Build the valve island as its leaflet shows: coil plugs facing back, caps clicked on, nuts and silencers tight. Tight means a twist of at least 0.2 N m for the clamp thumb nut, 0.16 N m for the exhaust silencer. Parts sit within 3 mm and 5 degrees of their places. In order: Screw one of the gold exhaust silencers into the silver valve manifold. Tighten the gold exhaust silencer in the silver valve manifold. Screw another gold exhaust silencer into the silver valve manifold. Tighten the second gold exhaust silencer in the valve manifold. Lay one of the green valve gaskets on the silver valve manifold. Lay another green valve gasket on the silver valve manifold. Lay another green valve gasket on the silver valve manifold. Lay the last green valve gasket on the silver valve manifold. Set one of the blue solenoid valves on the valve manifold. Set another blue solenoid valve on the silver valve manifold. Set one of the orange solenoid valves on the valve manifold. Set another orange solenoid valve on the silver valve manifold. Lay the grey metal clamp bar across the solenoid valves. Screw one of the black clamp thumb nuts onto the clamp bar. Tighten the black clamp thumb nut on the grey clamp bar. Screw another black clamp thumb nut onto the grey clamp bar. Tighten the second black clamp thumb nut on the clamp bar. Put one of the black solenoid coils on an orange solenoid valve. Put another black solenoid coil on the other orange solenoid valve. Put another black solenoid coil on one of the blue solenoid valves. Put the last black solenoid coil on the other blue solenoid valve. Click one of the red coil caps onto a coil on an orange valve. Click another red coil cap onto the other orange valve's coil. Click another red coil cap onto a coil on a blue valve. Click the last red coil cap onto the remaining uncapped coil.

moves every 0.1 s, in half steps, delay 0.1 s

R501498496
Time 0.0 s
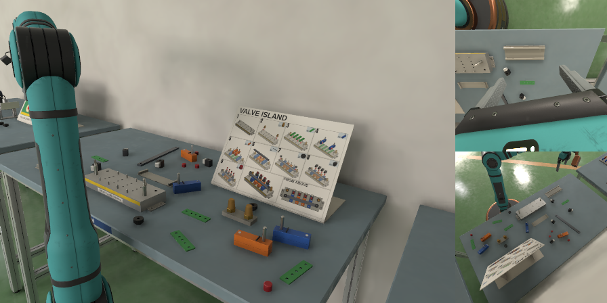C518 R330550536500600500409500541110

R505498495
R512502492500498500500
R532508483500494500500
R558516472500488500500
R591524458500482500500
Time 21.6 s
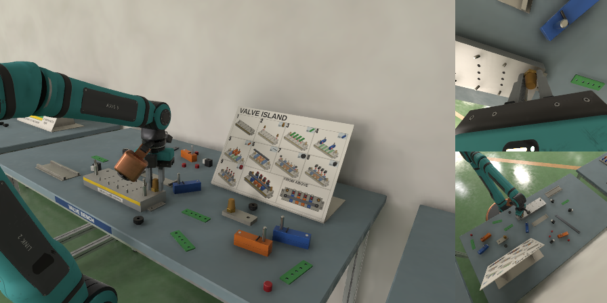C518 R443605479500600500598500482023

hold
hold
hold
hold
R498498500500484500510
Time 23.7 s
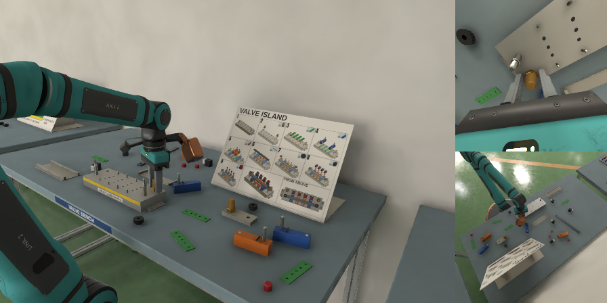C518 R443605479500600500428500570033

R500498500500356500500
R500498500500356500500
R500500498500356500500
R500500498502356500500
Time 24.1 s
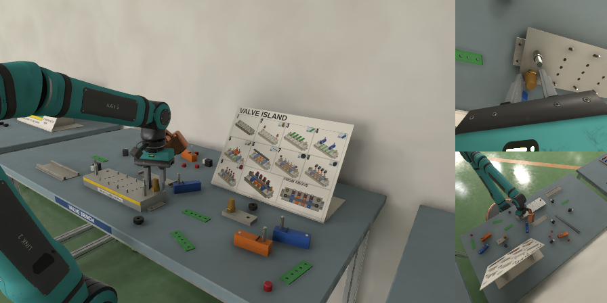C518 R443605480500600500400500497033

R500498498502356500500
R500498500500356500500
R498498500500356500500
R500498500500356500500
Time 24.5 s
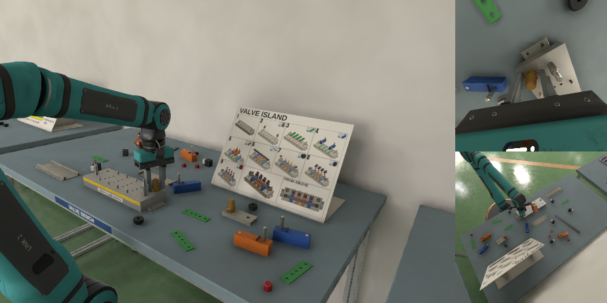C518 R443605480500600500433501426033

R500498498500358502500
R500498498500370500500
R500498500498390500500
R498498500498426500500
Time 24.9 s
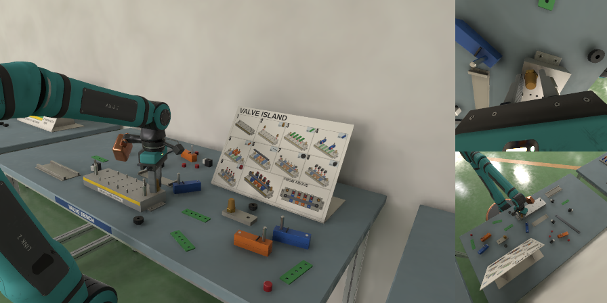C518 R443605480500600501503501400033

R500498500498464500478
R500500498500506500500
R500500498500540500500
R500500498500580500500
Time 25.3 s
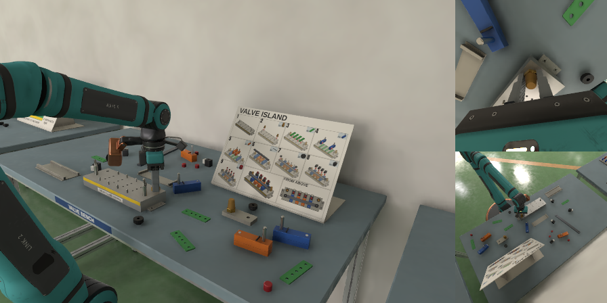C518 R443605480500600500523500403023

R500500498500610500500
R500500498500632500500
R500500498500640500500
R500500498500644500500
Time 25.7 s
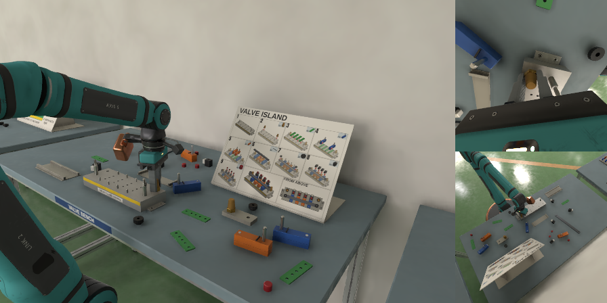C518 R443605480500600500465500406023

R500500498500644500500
R498500498500646500500
R498500498500646500500
R498500498500646500500
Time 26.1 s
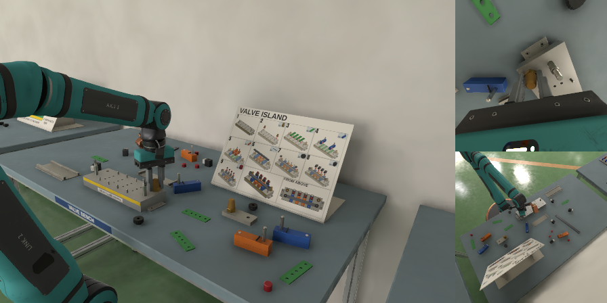C518 R443605480500600500408500460023

R498500498500644500500
R498500498500644500500
R498500498500644500500
R498500498500644500500
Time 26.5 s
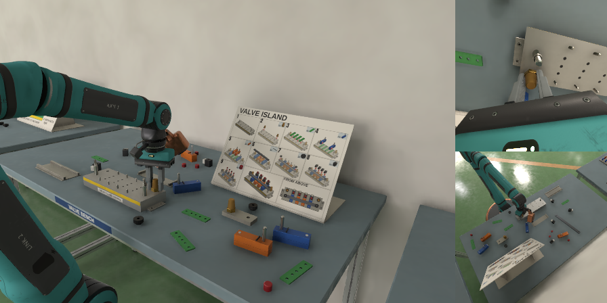C518 R443605480500600500408500538023

R498500498500644500500
R498500498500644500500
R498500498500646500500
R498500498500646500500
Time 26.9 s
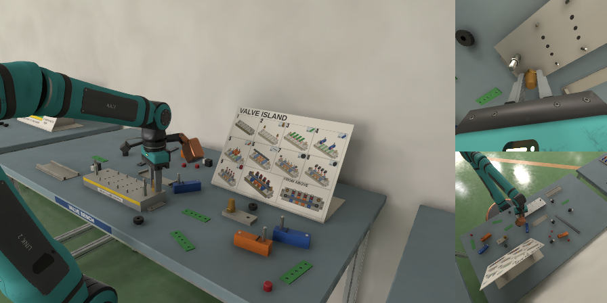C518 R443605480500600500463500593023

R498500498500646500500
R498500498500644500500
R498500500500644500500
R498500500500644500500
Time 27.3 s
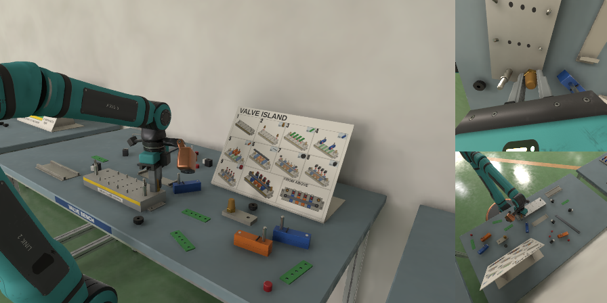C518 R443605480500600500542500591023

R498500500500644500500
R498500500500644500500
R498500500500640500500
R498500500500626500500
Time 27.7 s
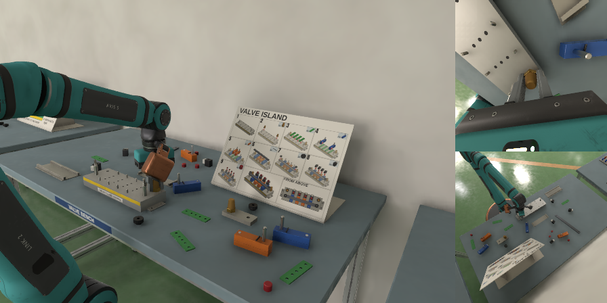C518 R443605479500600500594500533023

R498500500500604500500
R498500500500568500500
R498500500500536500500
hold
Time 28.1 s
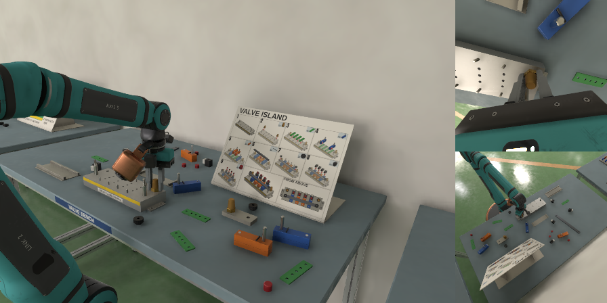C518 R443605479500600500598500479023

hold
hold
hold
R500498500
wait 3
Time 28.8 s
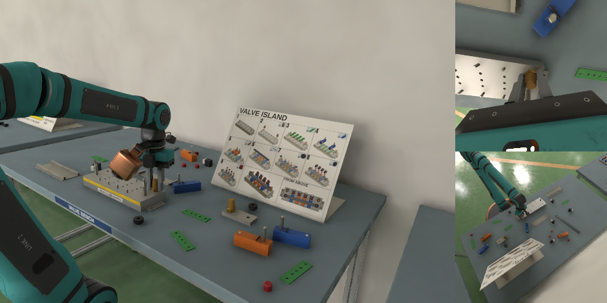C518 R443605479500600500597500475023

R500498500500500500500
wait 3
R498500500500484500510
R498500500500462500500
R498500500500422500500
R500498498500390500500
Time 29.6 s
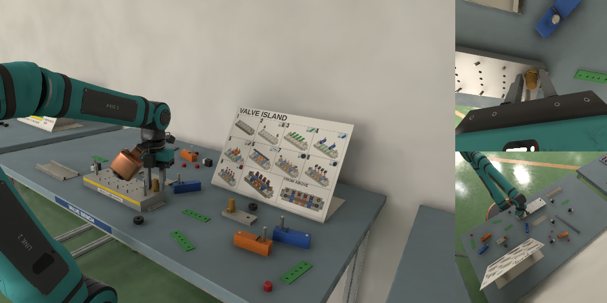C518 R443606480500600500599500487033

R500498498500364500500
R500498498500354500500
R498498500500350500500
R498498500500350500500
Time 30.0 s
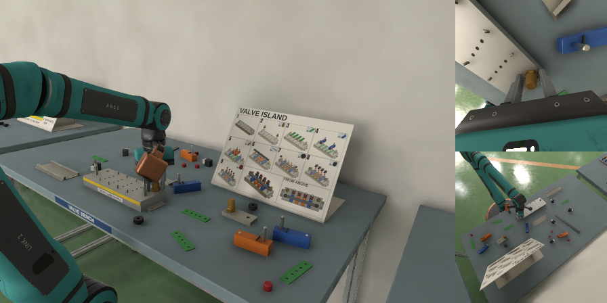C518 R443605479500600500583500556033

R500498500500350500500
R500500498502350500500
R500500498502350498500
R498498498502352498500
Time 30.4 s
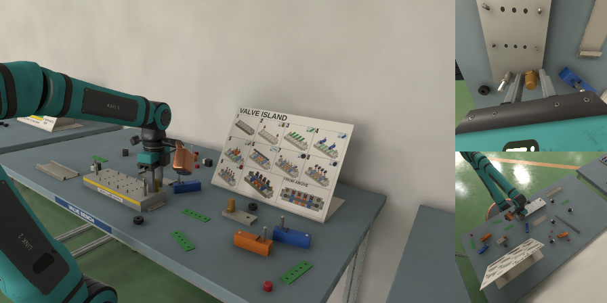C518 R443606480499600500514500599033

R498498498502352498500
R500498500500350500500
R500498500500350500500
R500498500500350500500
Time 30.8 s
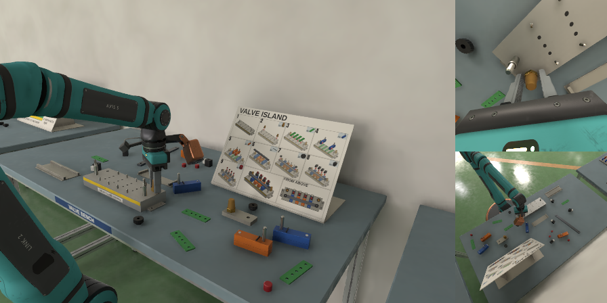C518 R443606480500600500436500577033

R500498498502350500500
R500498498502350500500
R500498498502350500500
R498498498500354500500
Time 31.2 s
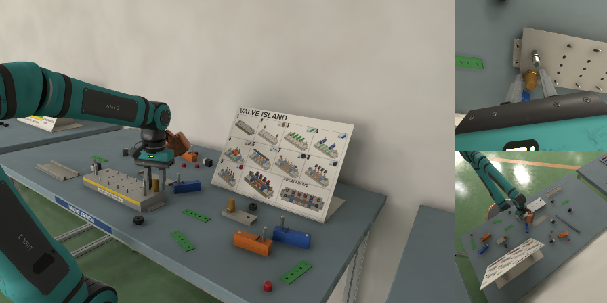C518 R443605480500600500400500504033

R498498498500366500500
R500500500500384500500
R500500500500422500500
R500498500500462502478
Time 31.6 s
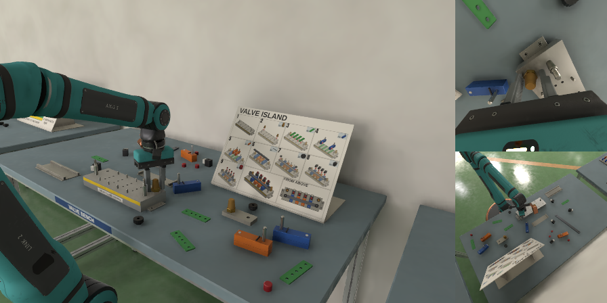C518 R443606480500600500423500436033

R500498498500502502500
R500498498500534500500
R498498498500570500500
R498498498500598500500
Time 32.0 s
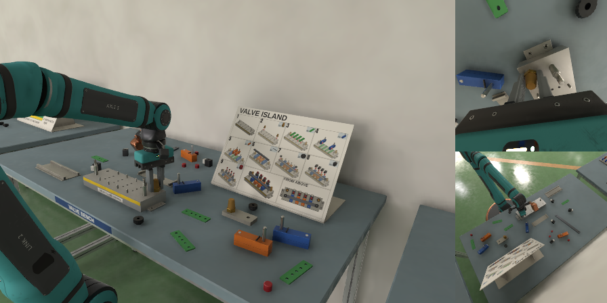C518 R443606480500600500423500436023

R498498498500618500500
R498498498500624500500
R498498498500626500500
R498498498500628500500
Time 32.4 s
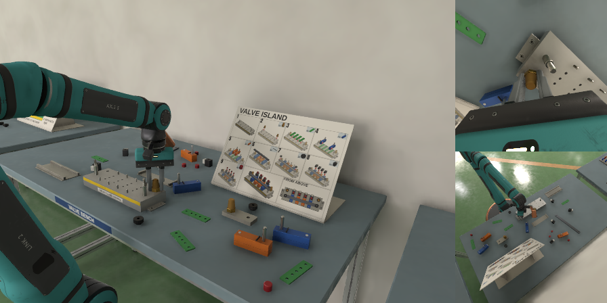C518 R443606480500600500400500493023

R498498498500628500500
R498498498500626500500
R498498498500616500500
R498498498500606500500
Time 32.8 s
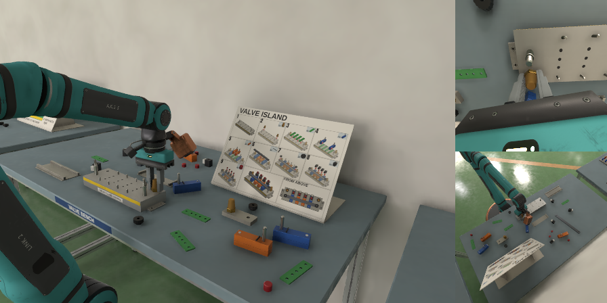C518 R443606480500600500419500559023

R498498498500592500500
R498498498500584500500
R498498498500576500500
R498498498500574500500
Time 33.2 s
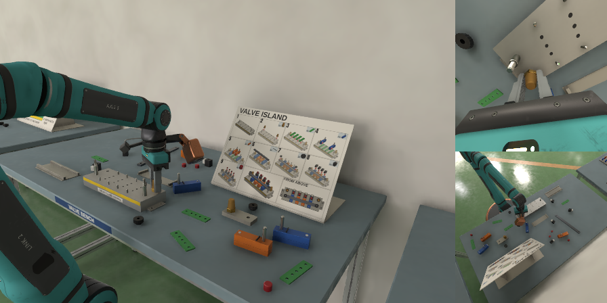C518 R443606480500600500458500591023

R498498498500574500500
R498498498500574500500
R498498498500574500500
R498498498500572500500
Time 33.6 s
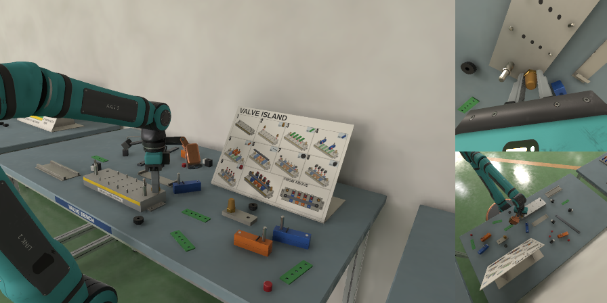C518 R443606480500600500497500600023

R498498500500560500500
R498498498500492500500
hold
R500498498
